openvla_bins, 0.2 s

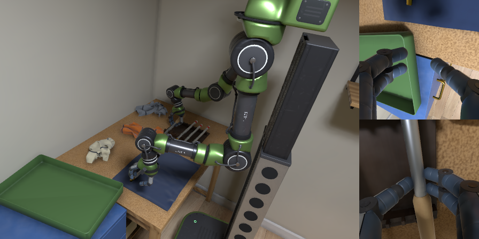R -35 30 1651, -24 78 57, -82 -48 30, 12, tips 0 -14 145, 12 14 146, -12 15 147. L -183 262 1052, -48 61 63, 73 68 -11, 30, tips 0 24 146, 12 -23 146, -12 -23 146. Base. Camera 939, 13 -84 -52

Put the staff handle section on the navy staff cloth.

128 128 128 128 128 128 0 128 128 128 128 127 128 128 128 128 128 128 128 128 128 128 61 128 128 128 128 128 128 128 128 128 128 128 128
